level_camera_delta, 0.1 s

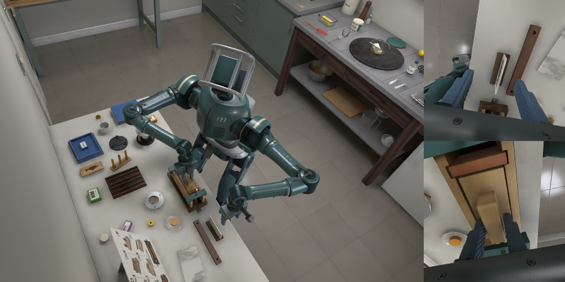R -3 1342 866, 14 97 -22, 86 -1 50, 27. L 190 1262 623, -1 100 -1, -86 -1 -51, 62. Base. Camera 1449, 7 76 64, 100 -9 0

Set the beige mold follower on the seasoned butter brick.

R500500500500500500505 L500500500 B500500500
